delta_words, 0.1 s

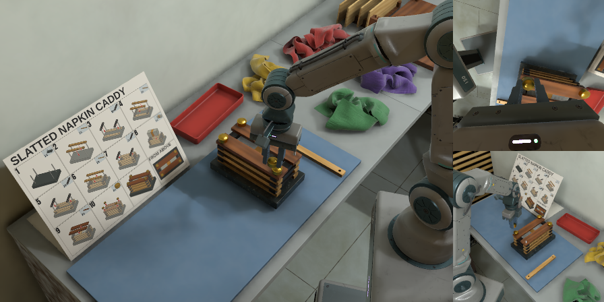R 111 910 820, -1 100 0, -93 -1 36, 24. Base. Camera 1091, 0 73 68, 100 0 0

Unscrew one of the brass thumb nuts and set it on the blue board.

R left 27 down 19 near 30 tipnear 1 cw 26 close 24
